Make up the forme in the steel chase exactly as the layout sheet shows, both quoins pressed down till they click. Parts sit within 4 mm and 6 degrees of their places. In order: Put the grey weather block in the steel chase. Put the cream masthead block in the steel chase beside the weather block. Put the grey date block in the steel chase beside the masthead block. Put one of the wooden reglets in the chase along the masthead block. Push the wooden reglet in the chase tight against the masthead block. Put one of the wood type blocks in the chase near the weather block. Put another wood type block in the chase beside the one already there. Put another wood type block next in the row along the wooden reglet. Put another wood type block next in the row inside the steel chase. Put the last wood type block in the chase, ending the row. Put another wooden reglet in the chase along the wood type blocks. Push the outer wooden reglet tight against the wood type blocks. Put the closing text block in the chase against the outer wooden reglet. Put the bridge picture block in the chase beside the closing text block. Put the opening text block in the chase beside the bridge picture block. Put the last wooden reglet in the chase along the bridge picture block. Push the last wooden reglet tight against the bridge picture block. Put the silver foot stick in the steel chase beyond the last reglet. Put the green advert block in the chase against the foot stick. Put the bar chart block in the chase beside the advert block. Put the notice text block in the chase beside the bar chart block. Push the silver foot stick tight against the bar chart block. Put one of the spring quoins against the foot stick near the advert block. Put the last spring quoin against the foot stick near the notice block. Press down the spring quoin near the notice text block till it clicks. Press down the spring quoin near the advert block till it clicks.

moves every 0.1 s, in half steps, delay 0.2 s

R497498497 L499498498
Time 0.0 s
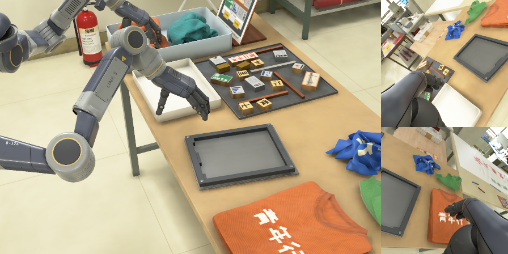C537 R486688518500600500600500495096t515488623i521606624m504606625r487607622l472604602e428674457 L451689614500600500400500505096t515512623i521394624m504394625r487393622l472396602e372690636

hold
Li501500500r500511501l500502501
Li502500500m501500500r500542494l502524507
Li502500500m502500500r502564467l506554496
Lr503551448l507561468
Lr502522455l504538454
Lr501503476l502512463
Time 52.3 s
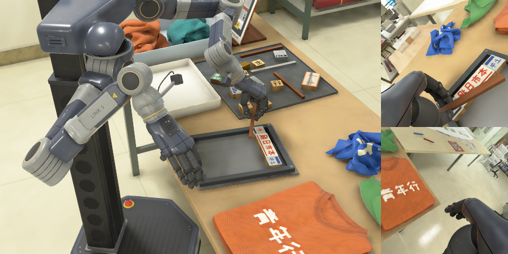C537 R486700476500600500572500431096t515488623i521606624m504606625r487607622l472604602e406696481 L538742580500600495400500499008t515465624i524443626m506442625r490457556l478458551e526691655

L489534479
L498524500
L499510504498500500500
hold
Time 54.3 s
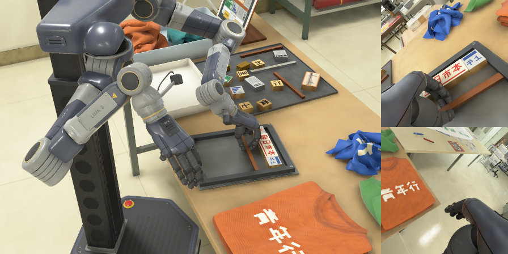C537 R485700476500600500572500431096t515488623i521606624m504606625r487607622l472604602e406696481 L535761569501600495402500480008t516465625i524443626m507442625r490457556l478458551e523700643

hold
hold
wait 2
L500502502t501487496m499504499
hold
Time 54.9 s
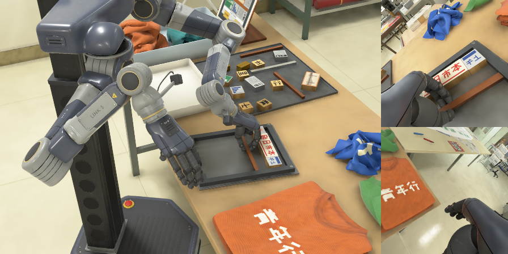C537 R485700477500600500572500431096t515488623i521606624m504606625r487607622l472604602e406696481 L535761569501600495402500480008t516465625i524443626m507442625r490457556l478458551e523700643

hold
L500502502506500499500t501494498i499504499m500502499
L500502502510500500500t501500500i500501500m501500500
L498502501510500494500t500502500i500498500m500498500
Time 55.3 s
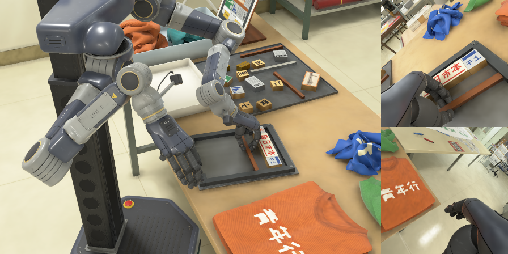C537 R485700477500600500572500431096t515488623i521606624m504606625r487607622l472604602e406696481 L535761569501600497402500480008t516465625i524443626m506442625r490457556l478458551e523700642

L498500501506500485500t500503500i500497500m500497500
L498498500506500477500t500504500i500496500m500496500e501494471
L499498496507500471500t500508500i500492500m500493500r500501502l500501501
L499496494506500466500t499517499i500485499m500485500r501503503l501502505
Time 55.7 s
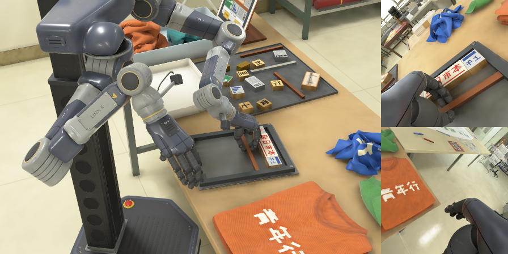C537 R485700477500600500572500431096t515488623i521606624m504606625r487607622l472604602e406696481 L535760569511599502402511481014t516468625i524440626m507439625r490457556l478458551e523699637

L498496493506500465500t499524499i499481500m500480500r500501505l500501503
L498496493506500465500t500524499i499486500m500483500r500501503l501502506
L499496496508500467500t500521499m500492500r500499505e488500456
L507498498506500475500t501518499m500499500r500501505
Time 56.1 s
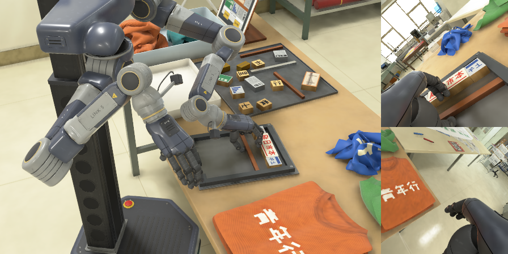C537 R485700477500600500572500431096t515488623i521606624m504606625r487607622l472604602e406696481 L536758568536593507409537482047t514483623i524421626m507420625r490459560l478460555e521700628

L518500500503500480500r500501505l500500502
L528504505t504512500r500500502
L535508508t506506501r500500501
L538508511t506502502
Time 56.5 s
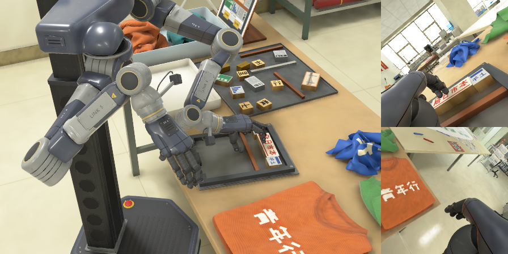C537 R485700477500600500572500431096t515488623i521606624m504606625r487607622l472604602e406696481 L540756567548587509415549483063t512496622i524419626m507419625r490460566l478461559e521698625

L536508511t505499502
L535508510t503497501e505492505
L533508510t502496501
L525508508t500495501
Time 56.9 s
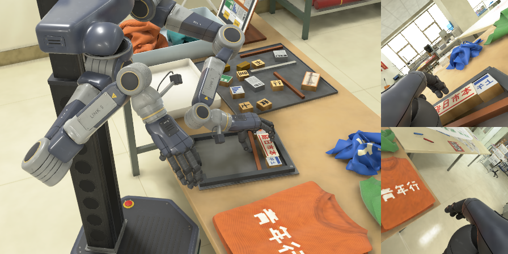C537 R485700477500600500572500431096t515488623i521606624m504606625r487607622l472604602e406696481 L547756569548587509414549483061t517495624i524419626m507419625r490460566l478461559e523696628

L515506508t499495501
L511504507t499496500
L509504506t498497500
Lt498497500
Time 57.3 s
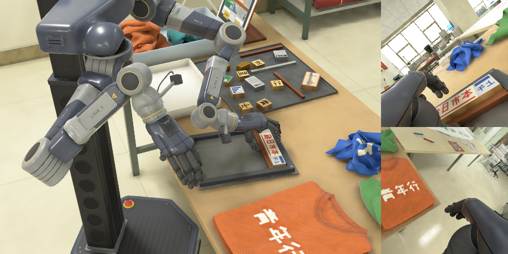C537 R485700476500600500572500431096t515488623i521606624m504606625r487607622l472604602e406696481 L551756569548587509414549483055t518489624i524419626m507419625r490460566l478461559e523696629

L505504505t497496500
hold
Lt497495500
L503504505t497495500
L497504505t496495500
L491504504t496494500
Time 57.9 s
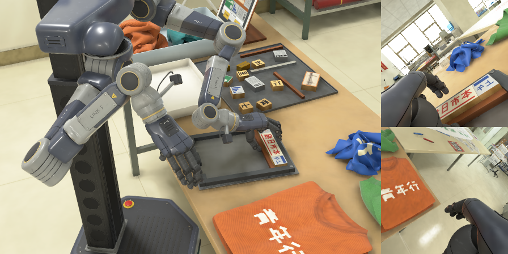C537 R485700476500600500572500431096t515488623i521606624m504606625r487607622l472604602e406696481 L551756569548587509415549483055t517489624i524419626m507419625r490460566l478461559e523696629

L487504501
L485498501
L487484501501500504500t498500500
L493466502499500512500t500503500e512478511
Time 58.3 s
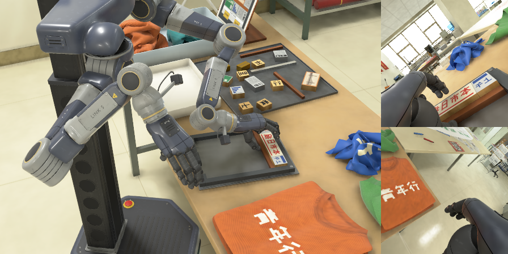C537 R486700477500600500572500431096t515488623i521606624m504606625r487607622l472604602e406696481 L549757569549587509415550483050t513483624i524419626m507419625r490460566l478461559e523697629

L502446509493496527500t502504500e521464532
L509438521491490539500e522464553
L519446556489476538500e515478565
L525464592489458530500e507494574
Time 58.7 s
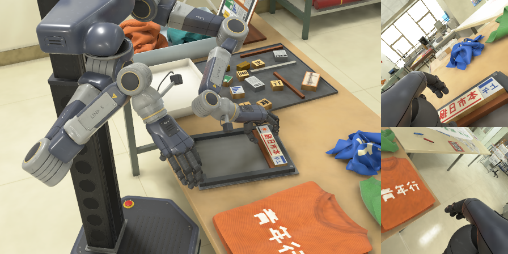C537 R485700476500600500572500431096t515488623i521606624m504606625r487607622l472604602e406696481 L549747571531595507408532478053t514486624i524419626m507419625r490460566l478461559e526691635

L528482614491448519500e499506574
L529494618496444509500e494512568
L529500620497444505500e496492567
L529500620497444505500e503458566
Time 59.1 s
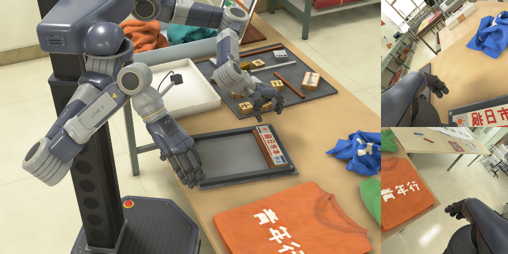C537 R485700477500600500572500431096t515488623i521606624m504606625r487607622l472604602e406696481 L554742594512599508419515444053t515487624i523419626m507419625r490460566l478461559e527691652

L528498622495442505500e503436564
L528498622495442505500e500428562
L530498622495444505500e493432556
L528498622493444502500e484456558
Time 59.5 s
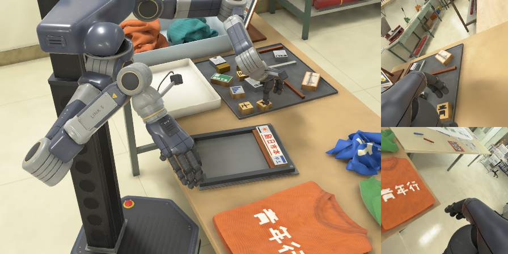C537 R485700477500600500572500431096t515488623i521606624m504606625r487607622l472604602e406696481 L561742621505600507450509414053t515487624i523419626m507419625r490460566l478461559e527679667

L528498622493444502500e478482558
L529500620493444502500e475504554
L526504613494446501500e478510542
L521514600494454499500e479510534
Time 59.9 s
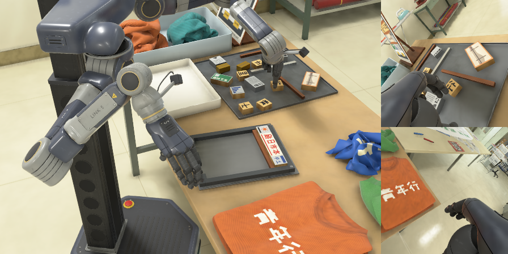C537 R485700477500600500572500431096t515488623i521606624m504606625r487607622l472604602e406696481 L568742647500600503491503400053t515487624i523419626m507419625r490460566l478461559e522674680

L512524561496472499500
L503528523500490500500
L499520504
hold
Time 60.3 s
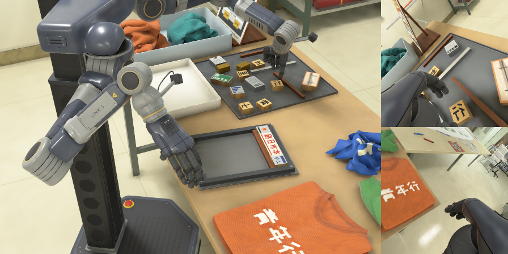C537 R485700477500600500572500431096t515488623i521606624m504606625r487607622l472604602e406696481 L571747661500600499515500401053t515487624i523419626m507419625r490460566l478461559e519677685

hold
L498498500
hold
hold
L498498500
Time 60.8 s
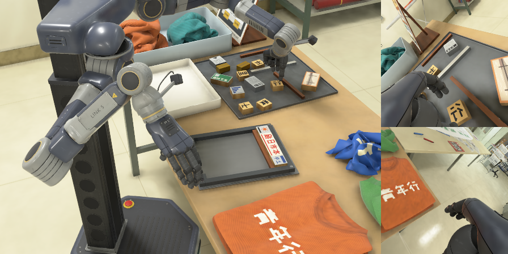C537 R485700477500600500572500431096t515488623i521606624m504606625r487607622l472604602e406696481 L571748661500600500514500401053t515487624i523419626m507419625r490460566l478461559e519677684

hold
L498498500
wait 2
L498512501
L496528501
L496540501
L498542501
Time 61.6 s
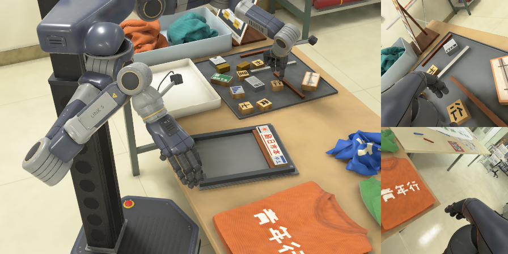C537 R485700477500600500572500431096t515488623i521606624m504606625r487607622l472604602e406696481 L571750661500600500514500401053t515487624i523419626m507419625r490460566l478461559e519679684

L500534502
L500524500e502506492
L498512500
hold
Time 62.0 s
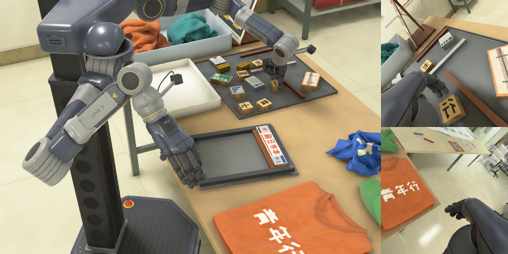C537 R485700477500600500572500431096t515488623i521606624m504606625r487607622l472604602e406696481 L571758661500600500514500401053t515487624i523419626m507419625r490460566l478461559e519683682

hold
hold
Lt500495500i500505500m500505500
hold
Lt500495500i500505500m500505500
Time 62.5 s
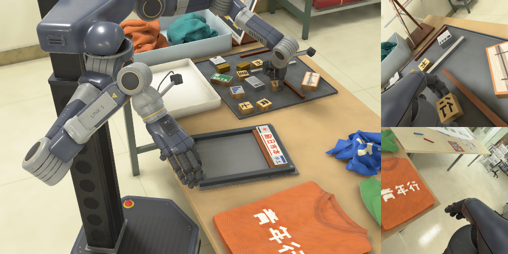C537 R485700477500600500572500431096t515488623i521606624m504606625r487607622l472604602e406696481 L571759661500600500514500401052t515486624i523420626m507420625r490460566l478461559e520683682

Lt500496500i500506500m500505500
Lt500496500i500506500m500505500
Li500506500m500505500
Lt500501500m500505500
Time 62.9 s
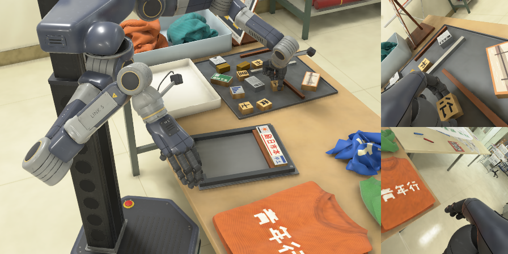C537 R485700477500600500572500431096t515488623i521606624m504606625r487607622l472604602e406696481 L571759661500600500514500401039t515481624i524427626m507427625r490460566l478461559e519683682

Lt500498500m500501500
Lt501493499i500504499m500501499r500500499l501500499
Lt501487498i500505499m500502499r500500497l501500497
Lt501487497i499505498m499504498
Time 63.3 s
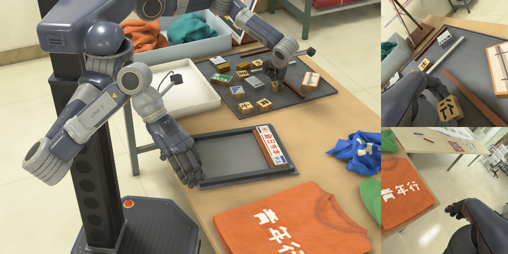C537 R485700477500600500572500431096t515488623i521606624m504606625r487607622l472604602e406696481 L571759661500600500514500401038t515481625i524430626m507429625r490460566l478461559e520683682

Lt501487498i499507499m499506499r500500497
Li499508498r500500497l501499498
Ll501499498
Lr500500497l500499498
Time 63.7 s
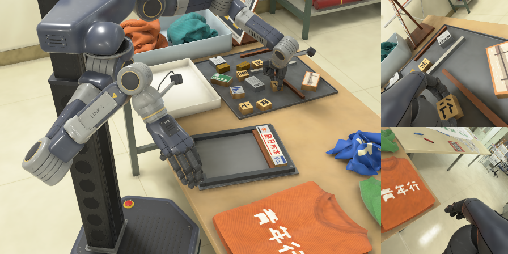C537 R485700477500600500572500431096t515488623i521606624m504606625r487607622l472604602e406696481 L571759661500600500514500401036t515480624i524429626m506429625r490460562l479461556e520683682

L498490501
L498474501r500499497l500500498
L495450495500504500500
L488424481500512500500m500505498r500499498l500499498
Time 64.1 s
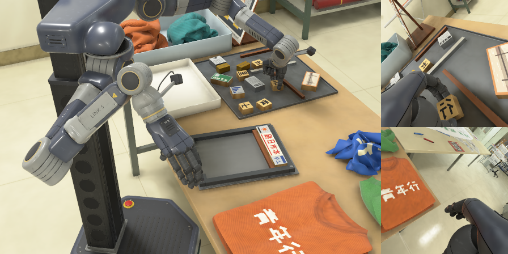C537 R485700477500600500572500431096t515488623i521606624m504606625r487607622l472604602e406696481 L571757661500600500514500401036t515480624i524430625m506429625r490460559l479460554e519682683

L476424455500526500500e502454509
L461452423500544500500r499499499e507466496
L450478400500558500500e513484480
L446492390500562500500e517492471
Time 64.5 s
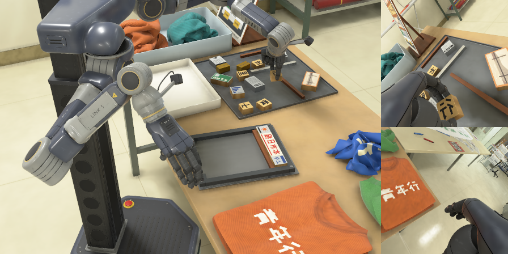C537 R485700477500600500572500431096t515488623i521606624m504606625r487607622l472604602e406696481 L566743651500600500493500400036t515480624i524430625m506429625r490459557l478459552e520674684

L446500390500562500500r500499499l500499499e522494460
L448500393500562502500e523494454
L448498393500562502500e522496450
L446500392498562500500e521496445
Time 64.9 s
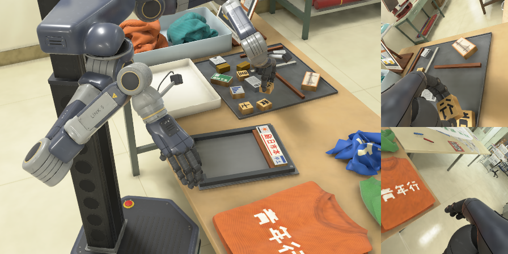C537 R485700477500600500572500431096t515488623i521606624m504606625r487607622l472604602e406697481 L554742626500600501448501415036t515480624i524430625m506429625r490458556l478458551e524672676

L446502392498562500500e521496439
L446500392500562500500e519498437
L449500397500560500500e514500431
L452506402500556502500e511500437
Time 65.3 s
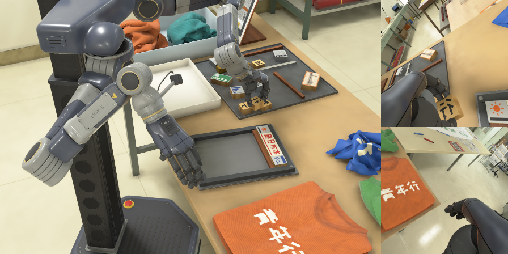C537 R485700477500600500572500431096t515488623i521606624m504606625r487607622l472604602e406696481 L542742602501600500414501449036t515480624i524430625m506429625r490457556l478458551e529671662

L462514427498542501500e505506452
L480524464498522500500e502514476
L494524490e501512494
hold
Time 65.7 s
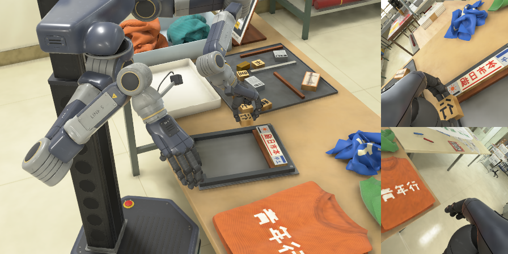C537 R485700476500600500572500431096t515488623i521606624m504606625r487607622l472604602e406696481 L534745585500600501402500478036t515480624i524430625m506429625r490457556l478458551e530673651

L499502504498500500500
hold
hold
hold
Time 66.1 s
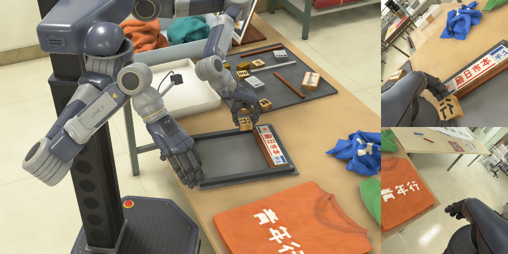C537 R485700477500600500572500431096t515488623i521606624m504606625r487607622l472604602e406696481 L534747585500600500402500479036t515480624i524430625m506429625r490457556l478458551e530673651

hold
hold
L499498504
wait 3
L500512498
L501526496502498500500
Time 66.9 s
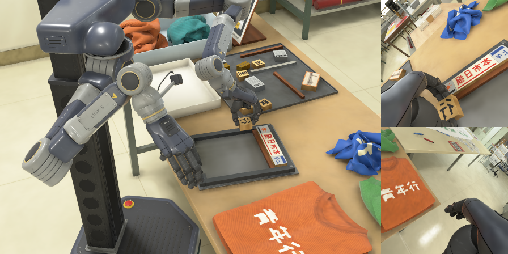C537 R485700477500600500572500431096t515488623i521606624m504606625r487607622l472604602e406696481 L534747586500600500402500479036t515480624i524430625m506429625r490457556l478458551e530673651

L501532496
L500534500
L499534504e499512496
L497528505
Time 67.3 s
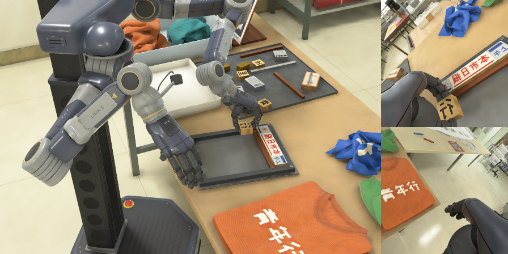C537 R485700476500600500572500431096t515488623i521606624m504606625r487607622l472604602e406696481 L535753584500600501402500478036t515480624i524430625m506429625r490457556l478458551e530678649

L496516507
L496506507
hold
L499500504
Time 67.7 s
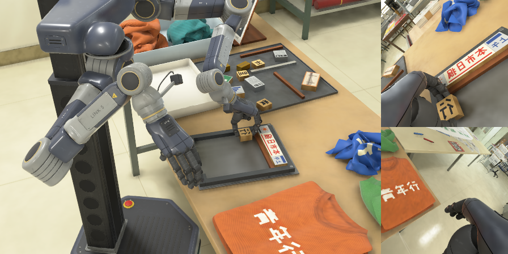C537 R485700477500600500572500431096t515488623i521606624m504606625r487607622l472604602e406696481 L534758585500600501402500478036t515480624i524430625m506430625r490457556l478458551e530679649

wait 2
Lt500493499i499503500m500502500
Lt499500500i499500500m499500500
Lt500502500i500499500m500498500
Lt500503500i500497500m500497500
Lt500503500i501496500m500495500
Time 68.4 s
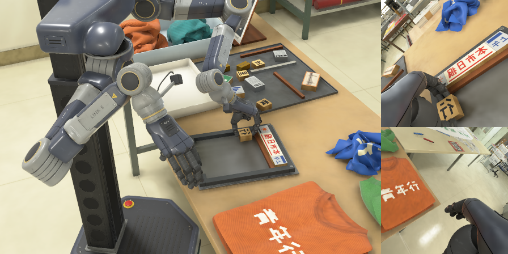C537 R485700476500600500572500431096t515488623i521606624m504606625r487607622l472604602e406696481 L534758586500600501402500478038t515482625i523429626m506429625r490457556l478458551e530679649

Lt500504500i500493500m500492500r500501502l500501501
Lt500502500m500491501r500503503l501502505
Lm500491501r500502506l500501503
Lt500499500i500496500m500493501r500501504l501502505
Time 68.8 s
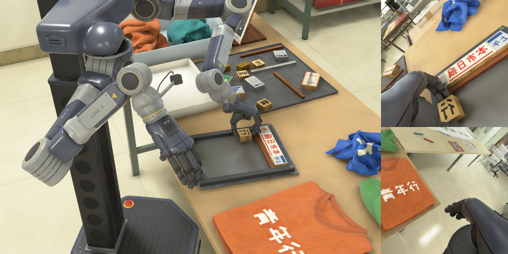C537 R485700477500600500572500431096t515488623i521606624m504606625r487607622l472604602e406696481 L534758586500600501402500478045t515486625i524425626m506426624r490458557l478458551e530679649

Lm500493501r500500503l500500503
Lr500500502
Li501496500m501493501r500500502l500500502
L503498503m501493501r500500502
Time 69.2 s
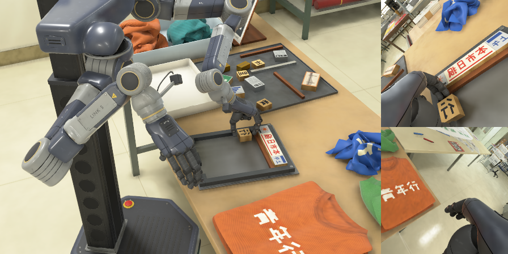C537 R485700476500600500572500431096t515488623i521606624m504606625r487607622l472604602e406696481 L534758586500600501402500478047t515485625i523423625m506423625r490460562l478460557e530679649

L503494503i501496500m501492501r500500502
L503480503i500498500r500500502l500500501
L501460502i500501500m500494501
L506442516m499500500l501501501e502466525
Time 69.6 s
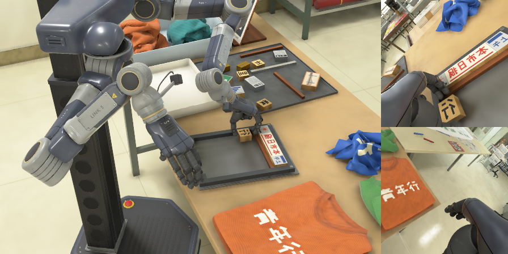C537 R485700477500600500572500431096t515488623i521606624m504606625r487607622l472604602e406696481 L534756586500600501402500478052t515485625i524420625m507418626r490460565l478460559e530678650

L519430542i500502500m499505500e499446555
L534440572e489450588
L547470596m500504500e476460609
L550492609e463470612
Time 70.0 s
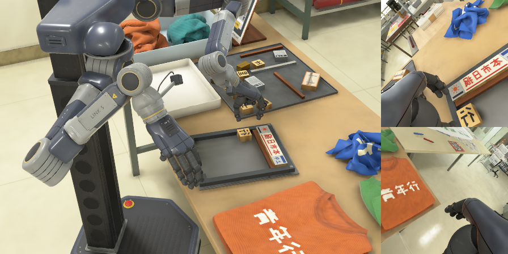C537 R485700476500600500572500431096t515488623i521606624m504606625r487607622l472604602e406696481 L539743594500600501402500478050t515485625i524421625m506420626r490460566l479461560e529669661

L545498614500498500500e453470610
L536500616e442474605
L529498618e431474601
L517500619e422472592
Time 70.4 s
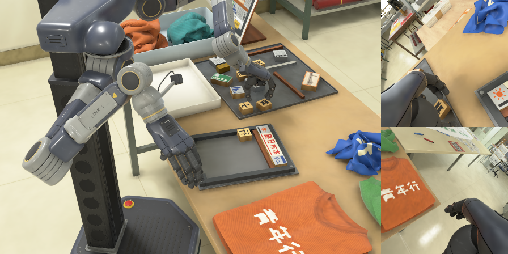C537 R486700477500600500572500431096t515488623i521606624m504606625r487607622l472604602e406696481 L550742619500600500403500477049t515485625i524422625m506421626r490460566l479461560e519662686

L508498621e414470584
L494498620e406470576
L478500618e398468566
L466500617e390466556
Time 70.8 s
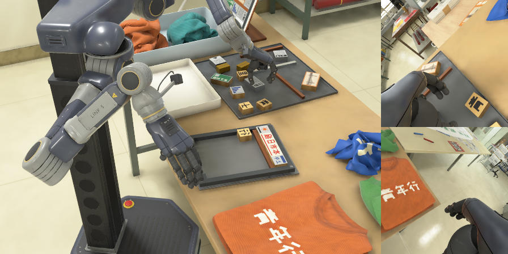C537 R485700477500600500572500431096t515488623i521606624m504606625r487607622l472604602e406696481 L552742646500600500403500477049t515485625i524422625m506421626r490460566l479461560e499655706

L460498616e386466545
L459502610e394468530
L459510601500498500500e397490525
L470520575e419518522
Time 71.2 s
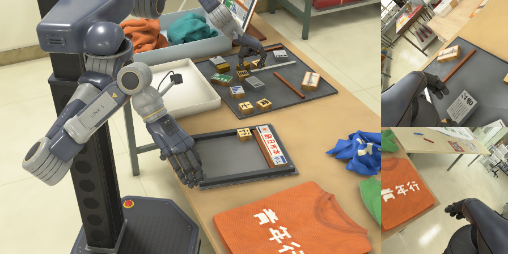C537 R485700477500600500572500431096t515488623i521606624m504606625r487607622l472604602e406696481 L544742671500600500403500477049t515485625i524422625m506421626r490460566l479461560e475648716

L487528536e464536514
L498526510
hold
L498502500
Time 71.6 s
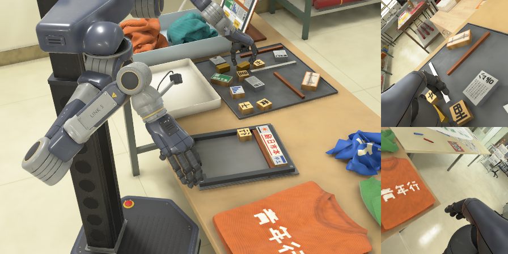C537 R485700477500600500572500431096t515488623i521606624m504606625r487607622l472604602e406696481 L540747682500600500403500477049t515485625i524422625m506421626r490460566l479461560e464654719

hold
hold
hold
hold
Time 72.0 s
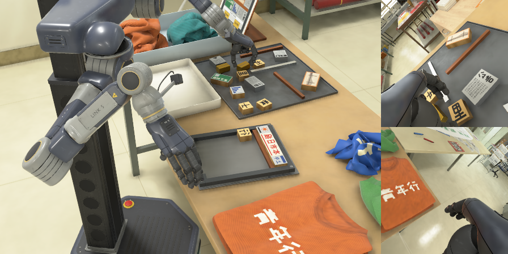C537 R485700477500600500572500431096t515488623i521606624m504606625r487607622l472604602e406696481 L540748682500600500403500477049t515485625i524422625m506421626r490460566l479461560e464654719

hold
L499498498
hold
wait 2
L498514501t500502500i500498500m500498500
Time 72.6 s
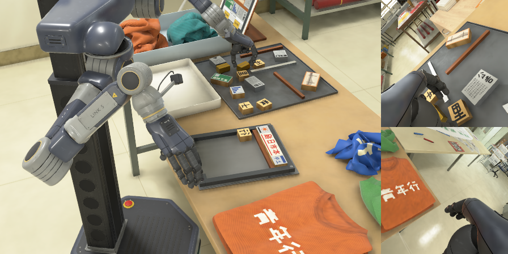C537 R485700477500600500572500431096t515488623i521606624m504606625r487607622l472604602e406696481 L540748681500600500403500477049t515485625i524422625m506421626r490460566l479461560e464654719

L498528501
L498538500
L498542500
L498536500
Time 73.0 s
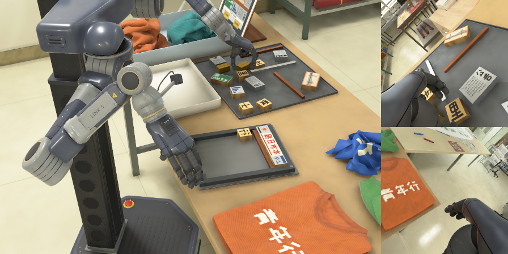C537 R485700477500600500572500431096t515488623i521606624m504606625r487607622l472604602e406696481 L540753681500600500403500477052t515487625i524420625m506420626r490460566l479461560e464660720

L498524500
hold
L498502501
hold
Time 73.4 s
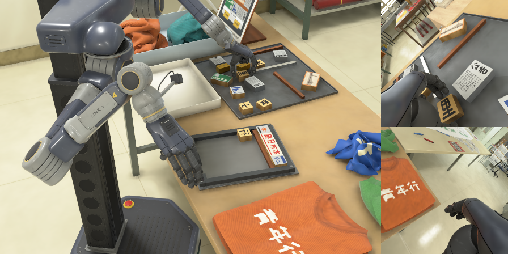C537 R485700477500600500572500431096t515488623i521606624m504606625r487607622l472604602e406696481 L540759681500600500403500477052t515487625i524420625m506419626r490460566l479461560e464667720

hold
Lt500495500i500504500m500505499
Li500505500m500506499
Lt500495500i500505500
Lt500495500i500505500m500505500
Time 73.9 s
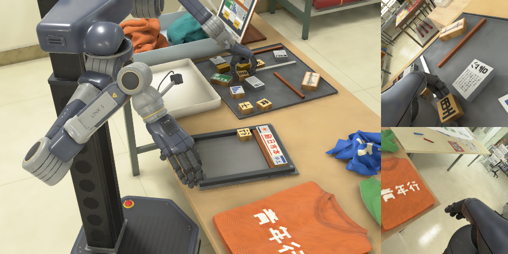C537 R485700477500600500572500431096t515488623i521606624m504606625r487607622l472604602e406696481 L540759681500600500403500477046t515484625i524423625m506423625r490460566l479461560e464667720

Lt500496500i500505500m500504500
Lt500496500i500505500m500504500
Lt500501500i500502500m500499500
Lt501495499i499501500m500501500
